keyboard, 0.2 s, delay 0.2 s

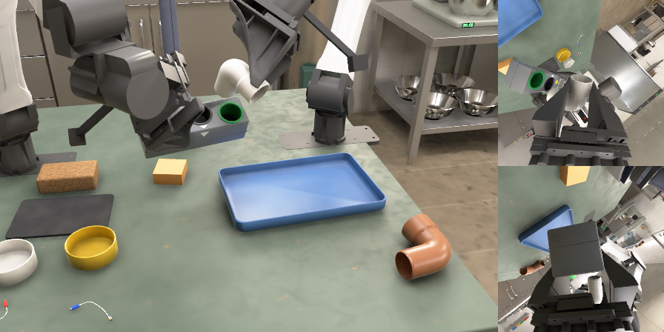R -109 341 654, 59 55 59, -36 -48 80, 50. L 13 254 618, -62 58 -54, -4 -70 -71, 36. Camera 478, 0 53 85, 100 0 0

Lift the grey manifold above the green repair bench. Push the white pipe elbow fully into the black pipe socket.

R> x10 L> a5 f5 s4 k1 x4
